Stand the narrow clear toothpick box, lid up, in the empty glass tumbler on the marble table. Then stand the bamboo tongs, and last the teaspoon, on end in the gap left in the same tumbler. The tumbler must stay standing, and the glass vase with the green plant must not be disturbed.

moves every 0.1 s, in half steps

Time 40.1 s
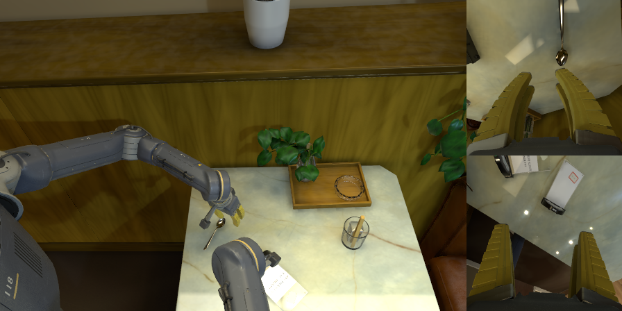C549 R491728324500600500553500415110e497656239 L478776417510599513415502553043e399718456

L435544529473492521500
L457546519481496513500
L483542508492498506500
L498528501
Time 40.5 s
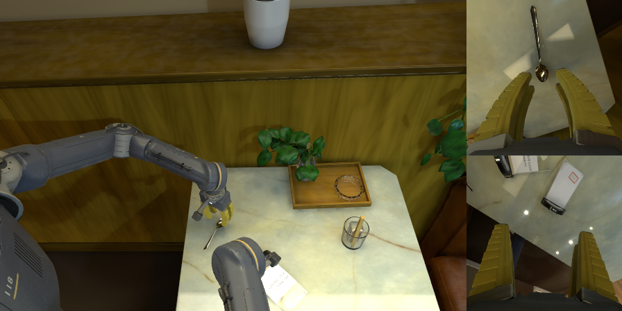C549 R491728324500600500553500415110e497656239 L468786422500600500413500549043e391721459

hold
L500502500
hold
hold
hold
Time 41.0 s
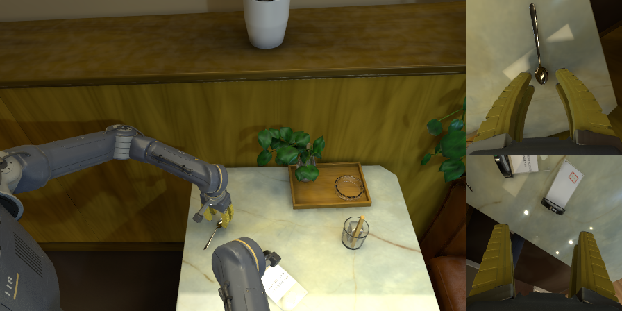C549 R491728324500600500553500415110e497656239 L468787422500600500413500549043e391721459

L501512498
L500526494
L499532496
L498526499
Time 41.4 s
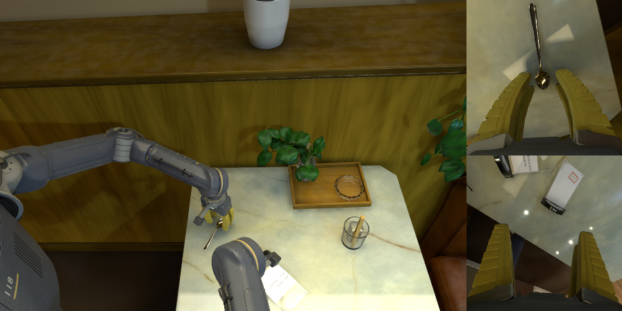C549 R491728324500600500553500415110e497656239 L468791421500600500413500549043e390724457

L500516500
hold
hold
L500500500500502500460
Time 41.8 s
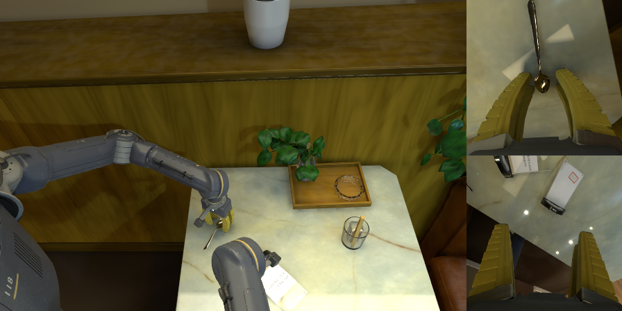C549 R491728324500600500553500415110e497656239 L468793421500600500413500549043e390725456

L500500500500502500460
L500500500500500500460
hold
hold
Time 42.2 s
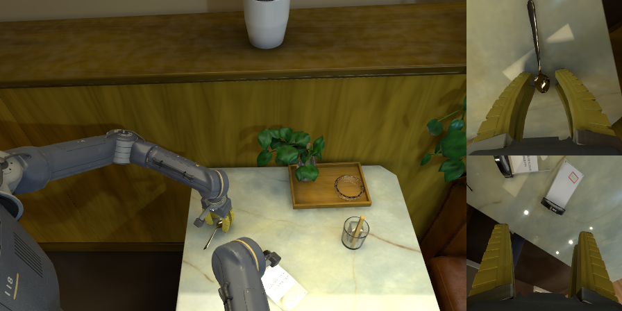C549 R491728324500600500553500415110e497656239 L468793421500600500413500550041e390725456

L500500500500500500463
hold
hold
L500500500
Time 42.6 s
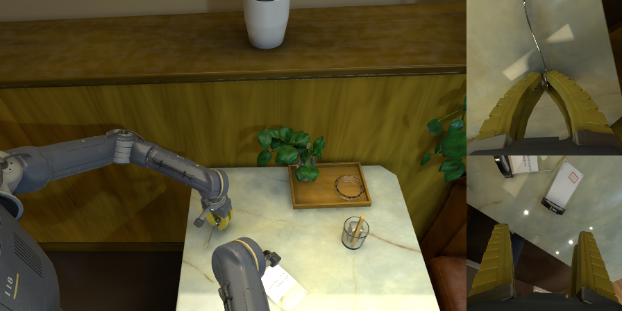C549 R491728324500600500553500415110e497656239 L468793421500600500413500550004e390725456

hold
hold
hold
L500482500
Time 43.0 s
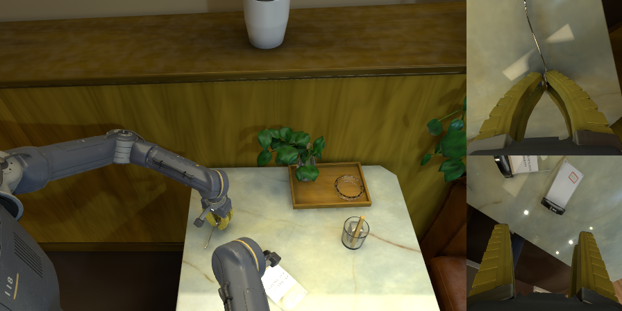C549 R491728324500600500553500415110e497656239 L468793421500600500413500550003e390724457

L502464501502500499500
L515450500509500492500
L528446496516500488500
L539450495524500482500
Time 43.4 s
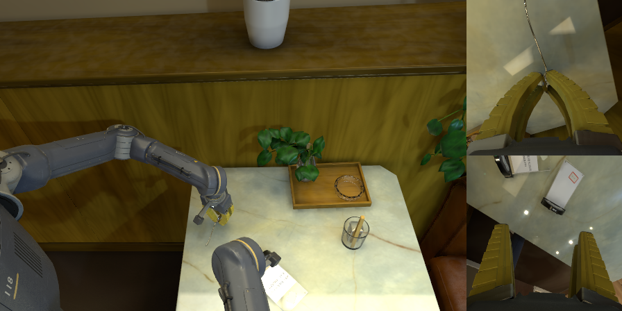C549 R491728324500600500553500415110e497656239 L471784421505600506413502550003e393720458

L546460493528502477500e528502483
L548466493530502476500
L548468493530502476500
L550468494530502476500
